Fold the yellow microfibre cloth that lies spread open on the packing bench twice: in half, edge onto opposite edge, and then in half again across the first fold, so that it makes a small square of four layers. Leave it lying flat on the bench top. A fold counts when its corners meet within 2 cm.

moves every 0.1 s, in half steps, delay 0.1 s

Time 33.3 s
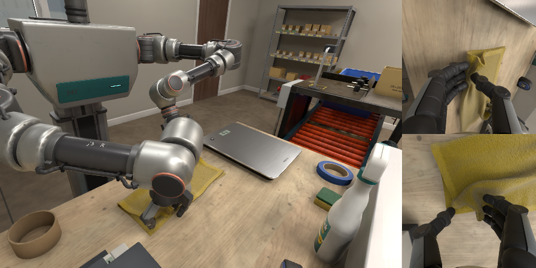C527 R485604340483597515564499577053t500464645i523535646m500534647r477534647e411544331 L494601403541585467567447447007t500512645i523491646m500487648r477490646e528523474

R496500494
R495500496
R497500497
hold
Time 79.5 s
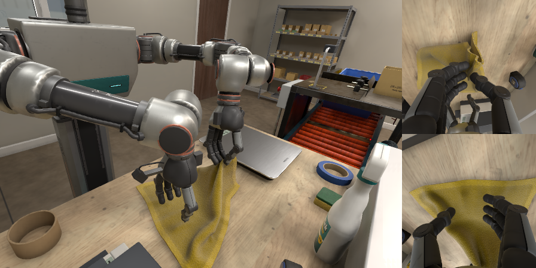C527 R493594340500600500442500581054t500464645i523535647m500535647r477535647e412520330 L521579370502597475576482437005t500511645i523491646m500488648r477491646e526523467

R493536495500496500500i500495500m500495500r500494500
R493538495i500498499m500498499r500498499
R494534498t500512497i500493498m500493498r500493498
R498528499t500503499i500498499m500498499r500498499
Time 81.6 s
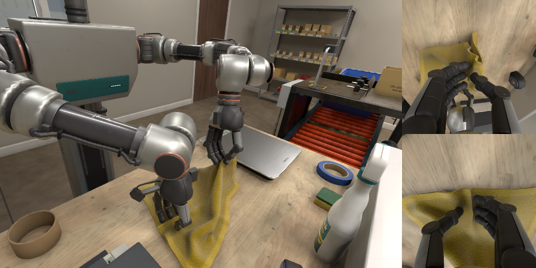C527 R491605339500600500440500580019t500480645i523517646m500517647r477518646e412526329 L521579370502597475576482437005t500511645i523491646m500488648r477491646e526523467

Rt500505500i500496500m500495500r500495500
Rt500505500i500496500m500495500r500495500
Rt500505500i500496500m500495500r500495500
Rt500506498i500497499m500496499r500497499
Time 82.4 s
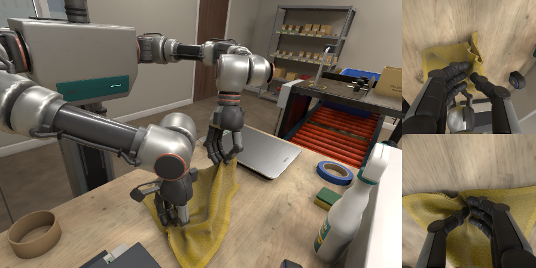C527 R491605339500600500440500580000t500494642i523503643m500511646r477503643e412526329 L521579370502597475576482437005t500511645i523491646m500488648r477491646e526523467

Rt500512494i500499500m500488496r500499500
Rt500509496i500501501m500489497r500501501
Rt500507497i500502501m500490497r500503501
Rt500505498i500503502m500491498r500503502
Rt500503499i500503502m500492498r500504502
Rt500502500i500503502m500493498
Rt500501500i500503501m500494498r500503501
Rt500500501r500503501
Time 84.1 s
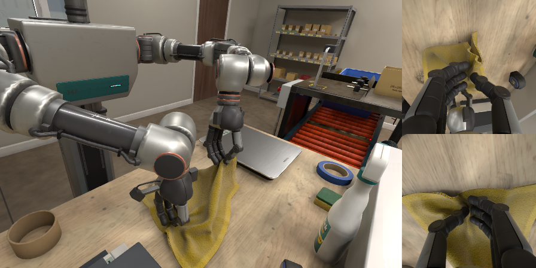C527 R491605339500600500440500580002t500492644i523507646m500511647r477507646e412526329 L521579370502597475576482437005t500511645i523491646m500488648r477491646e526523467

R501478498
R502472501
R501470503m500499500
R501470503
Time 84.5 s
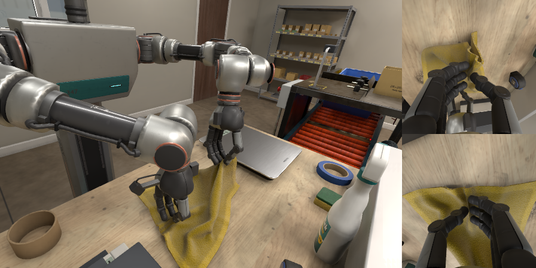C527 R491600339500600500440500580001t500490645i523508646m500509647r477508646e411523329 L521579370502597475576482437005t500511645i523491646m500488648r477491646e526523467

R500474500
R500480500
R500488500
hold
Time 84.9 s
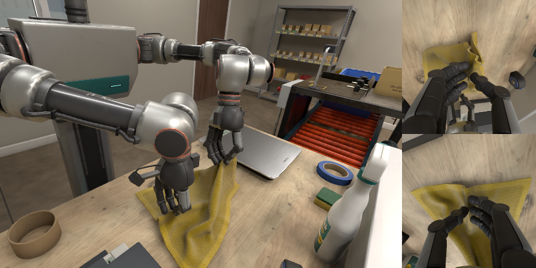C527 R492595339500600500440500580001t500490645i523508646m500509647r477508646e411520329 L521579370502597475576482437005t500511645i523491646m500488648r477491646e526523467

hold
hold
R503510499
R503518497
R504520495
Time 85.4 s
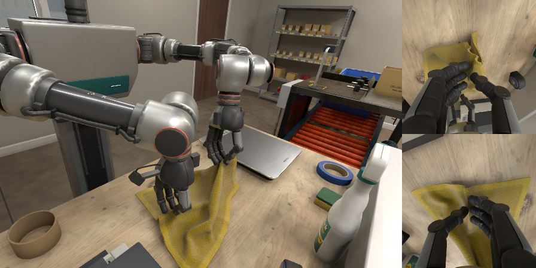C527 R492595339500600500440500580001t500490645i523508646m500509647r477508646e411521329 L521579370502597475576482437005t500511645i523491646m500488648r477491646e526523467

R504520495
hold
R501504498
hold
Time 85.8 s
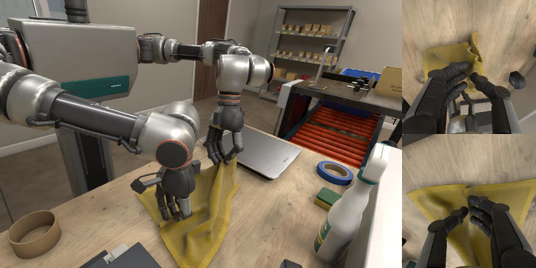C527 R492599338500600500440500580001t500490645i523508646m500509647r477508646e412523329 L521579370502597475576482437005t500511645i523491646m500488648r477491646e526523467

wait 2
Rt500494501i500506501m500505500r500506501
Rt500484501i500516501m500515500r500516501
Rt500479500i500519500m500519500r500520501
Rt500481500i500518500m500518500r500518500
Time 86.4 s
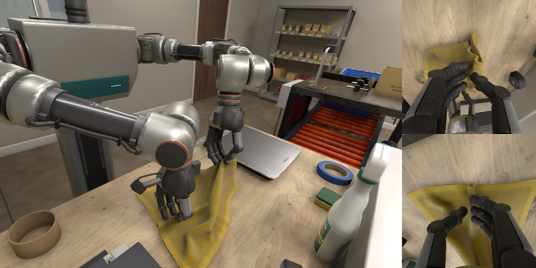C527 R492599338500600500440500580010t500486645i523513647m500513647r477513647e412523329 L521579370502597475576482437005t500511645i523491646m500488648r477491646e526523467

hold
hold
hold
hold
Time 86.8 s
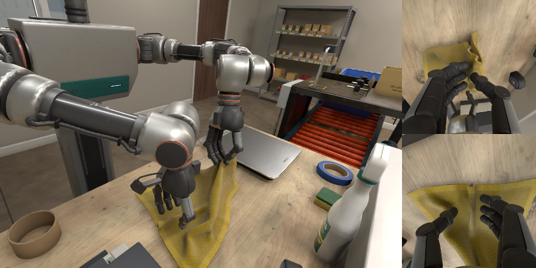C527 R492599338500600500440500580044t500468645i523530647m500530647r477530647e412523329 L521579370502597475576482437005t500511645i523491646m500488648r477491646e526523467

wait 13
R499502502t500506500i500494500m500494500r500495500
R497506503
R497510503r500495500
R499512502t500506500i500495500m500495500r500495500
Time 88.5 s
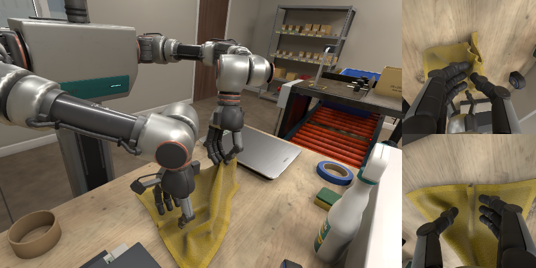C527 R492600338500600500440500580038t500471645i523526647m500526647r477527647e412523329 L521579370502597475576482437005t500511645i523491646m500488648r477491646e526523467

R500516500t500505498i500497499m500497499r500498499
R500518500t500513496i500493498m500493498r500494498
R500518500t500502500i500499500m500499500r500499500
R500516500t500508498i500496499m500496499r500496499
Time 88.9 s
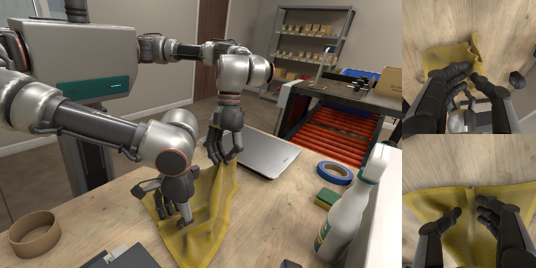C527 R492604338500600500440500580025t500479643i523521646m500521646r477522645e412525329 L521579370502597475576482437005t500511645i523491646m500488648r477491646e526523467

R500510500t500496502i500502501m500501501r500500501
R500506500t500497501
Rm500502501
Rt500497501m500502501
Rt500497501i500503501r500501501
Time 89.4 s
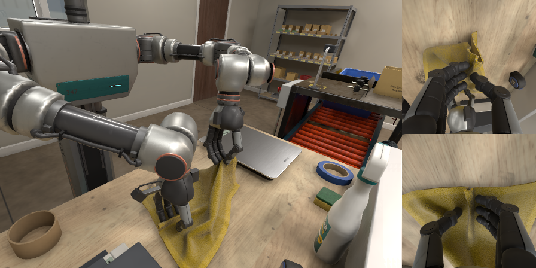C527 R492605339500600500440500580026t500478645i523521646m500521646r477521646e412526329 L521579370502597475576482437005t500511645i523491646m500488648r477491646e526523467

Rt500497501m500503501
Rt500501501i500499501m500499501r500498501
Rt500505500i500496500m500496500r500495500
Ri500495500m500495500r500495500
Rt500506500i500495500m500494500r500494500
Rt500505500i500495500m500495500r500494500
Rt500505500i500495500m500495500r500494500
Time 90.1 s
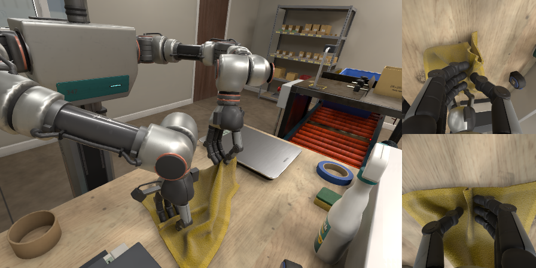C527 R492605339500600500440500580019t500481645i523517646m500517647r477517647e412526329 L521579370502597475576482437005t500511645i523491646m500488648r477491646e526523467

Rt500505500i500495500m500495500r500494500
Rt500505500i500495500m500495500
Rt500512495i500495498m500494498r500494497
Rt500522488i500489495m500488495r500488494
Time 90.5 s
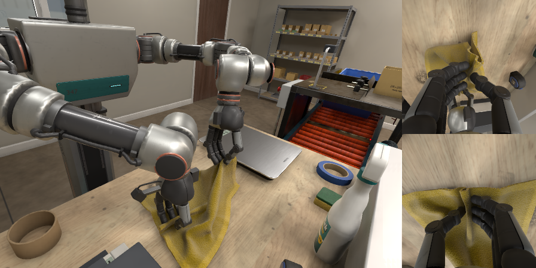C527 R492605339500600500440500580009t500486645i523512647m500511647r477511647e412526329 L521579370502597475576482437005t500511645i523491646m500488648r477491646e526523467

Rt500525486i500487494m500487494r500486494
Rt500519490i500491497m500489496r500491497
Rt500516492i500496499m500489496r500496499
Rt500513494i500500501m500489497r500499501
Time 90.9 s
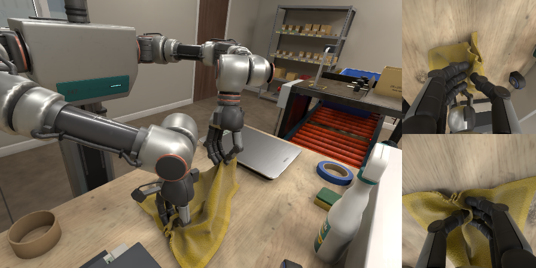C527 R492605338500600500440500580001t500493642i523502642m500511646r477501642e412526329 L521579370502597475576482437005t500511645i523491646m500488648r477491646e526523467

Rt500511495i500501501m500490498r500501501
Rt500509496i500502501m500491498r500501501
R500502500t500507497i500502501m500492498r500502501
Rt500505498i500503501m500494498r500503501
Rt500503499i500503502m500495499r500504502
Rt500502500i500504502
Rt500501500m500496500r500503502
Rt500501500
Rt500501500
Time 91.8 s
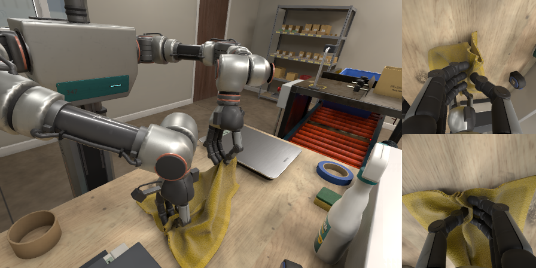C527 R492605339500600500440500580003t500491644i523507646m500511647r477506646e412526329 L521579370502597475576482437005t500511645i523491646m500488648r477491646e526523467

Rt500501500m500497499
R500502500
R501494498 L503496499
R503482497t500501500i500501501e501480503 L506490500
R505464493500498500500e499472502 L508484501502500501500
R505452491500496500500e499474502 L512478502504500501500
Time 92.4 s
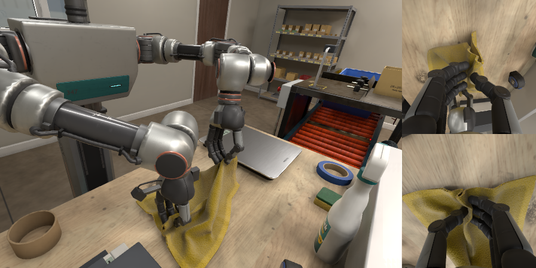C527 R492603338500600500440500580004t500490645i523508646m500511647r477506646e412524330 L522578370502597475576482437005t500511645i523491646m500488648r477491646e526522467

R508444490500492500500t500501500e499476502 L515476499506500502500
R508440488500490500500 L518476498510498501500
R512438485500488500500 L520476498513498500500
R512442485500488500500 L522478499513498500500
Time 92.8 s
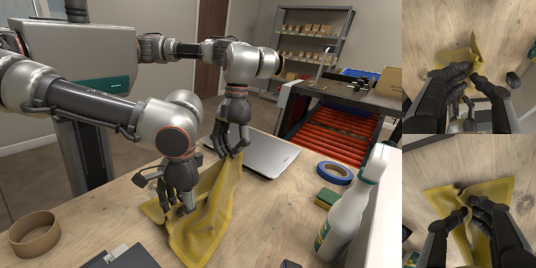C527 R494591336500600500436500577004t500490645i523508647m500511647r477506646e412519330 L525573370501598480576486437005t500511645i523491646m500488648r477491646e525520465

R512440483500488500500 L523478500513498500500t500499500
R513440481499488502500 L523478500511498499500
R514442479499488502500 L523478500510498501500
R516444478498488499500 L525482500512498502500
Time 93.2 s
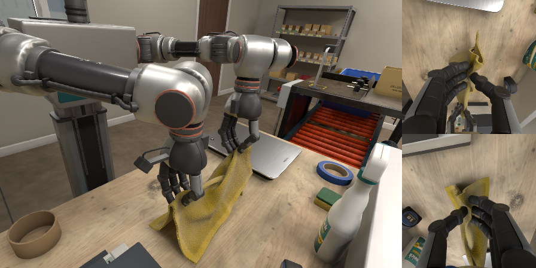C527 R496578332500600500429500570004t500490645i523508647m500511647r477506646e414514332 L530568370501599489577492437005t500511645i523491646m500488648r477491646e522516459

R516452478498490499500 L524486498511500499500
R514458477500492500500 L522488499509500499500
R512466483500492500500 L517490500508498501500
R511476487500494500500 L513492500506498500500
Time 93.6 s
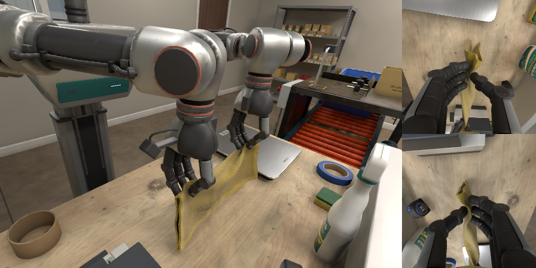C527 R500567327500600500424500565004t500490645i523508647m500511647r477506646e417511336 L535565370500600497578498437005t500511645i523491646m500488647r477491646e519514453

R507488492 L508496501
hold
R498500499498500499500
hold
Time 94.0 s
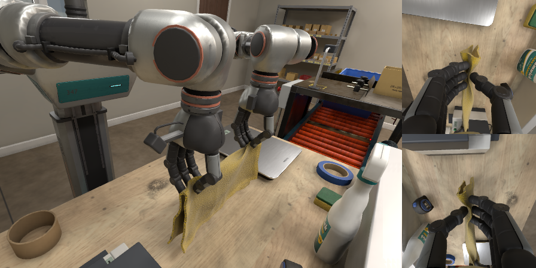C527 R501564325500600500422500562004t500489645i523508647m500511647r477507646e420510339 L537564371500600500578500438004t500511645i523491646m500489647r477491646e517514451

hold
hold
hold
hold
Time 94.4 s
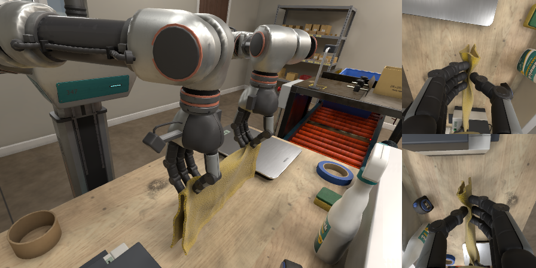C527 R501564325500600500422500562004t500489645i523508647m500511647r477507646e419510338 L537564370500600500578500438004t500511645i523491646m500489647r477491646e517514451

hold
R500500500
hold
hold
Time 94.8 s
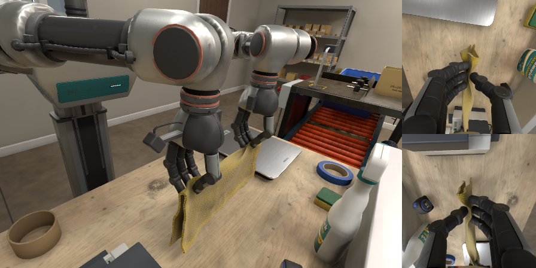C527 R501564325500600500422500562004t500489645i523508647m500511647r477507646e419510338 L537564370500600500578500438004t500511645i523491646m500489647r477491646e517514451

hold
hold
hold
hold
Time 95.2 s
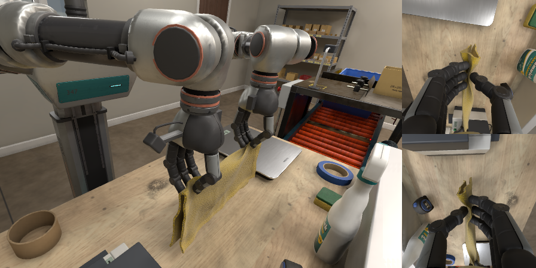C527 R501564325500600500422500562004t500489645i523508647m500511647r477507646e419510338 L537564370500600500578500438004t500511645i523491646m500489647r477491646e517514451

hold
hold
hold
hold
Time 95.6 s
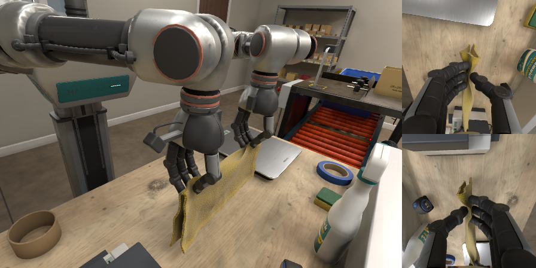C527 R501564325500600500422500562004t500489645i523508647m500511647r477507646e419510338 L537564370500600500578500438004t500511645i523491646m500489647r477491646e517514451

hold
hold
hold
hold
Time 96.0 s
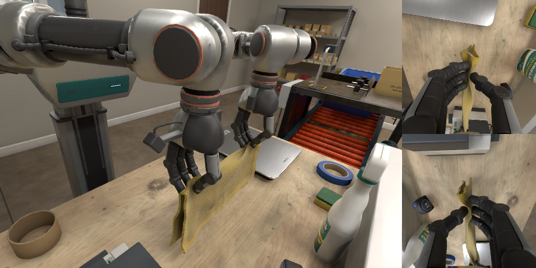C527 R501564325500600500422500562004t500489645i523508647m500511647r477507646e419510338 L537564370500600500578500438004t500511645i523491646m500489647r477491646e517514451

hold
R484500516 L485500514
R465500533 L468498531500502500500
R449496550500502500500 L451496549
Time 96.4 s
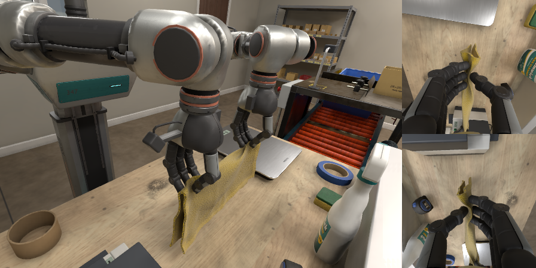C527 R500564327500600500422500562004t500489645i523508647m500511647r477507646e417509337 L536564371500600500578500438004t500511645i523491646m500489647r477491646e518514452

R436494563 L439496561500502500500
R427496570502502501500 L432498568
R424498573502502501500 L430498569501502503500
R422500572502504501500e447472475 L427500570501504503500
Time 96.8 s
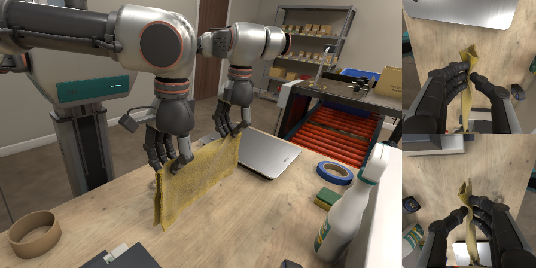C527 R487563339501600499423501563004t500489645i523508647m500511647r477507646e404504328 L524564384501600499577499437004t500511645i523491646m500489647r477491646e525513467

R423498571 L427500570
R423500571 L428500568501502503500e510490550
R425502569503502503500 L431500565e508490545
R435502558 L439502555502502501500
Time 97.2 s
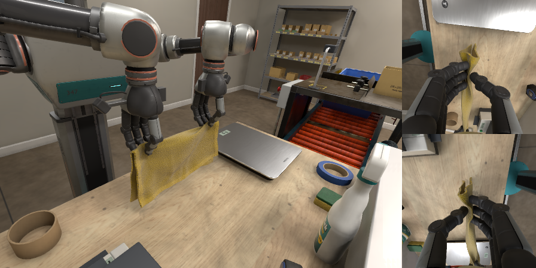C527 R470564355501600499424502565004t500489645i523508647m500511647r477507646e393498323 L508564399501600499576499435004t500511645i523491646m500489647r477491646e528511479

R448502547501502503500 L448504546502502501500
R460502537 L460504535
R472502526502502501500 L475502523501502503500
R494506506 L496506505
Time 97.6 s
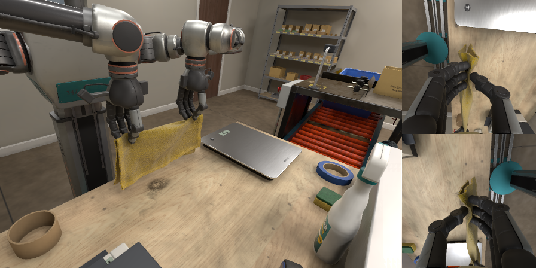C527 R458564366500600499425501566004t500489645i523508647m500511647r477507646e389496321 L496564410501600499575499434004t500511645i523491646m500489647r477491646e529511486

R515512486 L515512486
R534520469 L534520469
R546526459501500503500 L546526459502500501500
R554532453503500503500 L554530453503500503500
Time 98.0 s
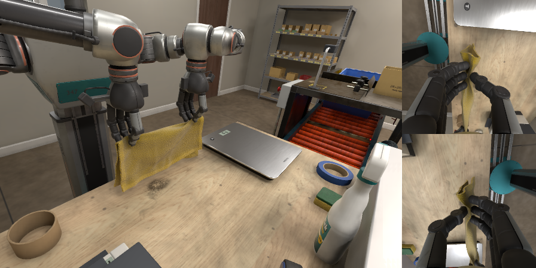C527 R460567364500600500425500566004t500489645i523508647m500511647r477507646e390498321 L499567407500600500575500434004t500511645i523491646m500489647r477491646e529513484

R557534450505500504500 L557534450504500506500
R557538450504500506500 L557538450504500506500
R557540450504500506500 L557542450504500506500
R557544452504500506500 L555544451504500506500
